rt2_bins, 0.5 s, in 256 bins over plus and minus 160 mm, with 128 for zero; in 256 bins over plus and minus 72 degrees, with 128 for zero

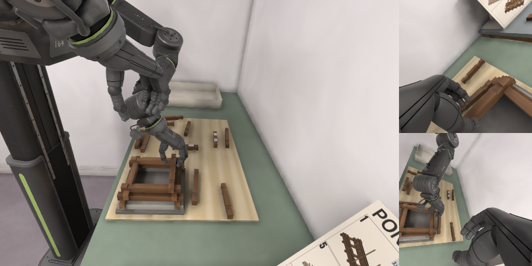R 425 -312 397, 0 0 -100, 50 86 0, 28, tips 12 19 105, 17 60 106, 3 60 105, -11 60 103, -23 62 91. L 437 -99 121, -2 -1 -100, -100 -8 2, 27, tips 12 -19 104, 18 -59 105, 3 -59 105, -10 -59 102, -23 -60 92. Base. Camera 557 -619 556, -7 85 -52, 99 13 8

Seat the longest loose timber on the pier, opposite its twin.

0 128 129 128 128 128 128 165 128 128 128 128 128 128 128 128 128 128 128 128 128 128 128 86 229 130 128 136 81 170 128 128 128 128 128 128 128 127 128 128 128 128 128 128 128 128 128 128
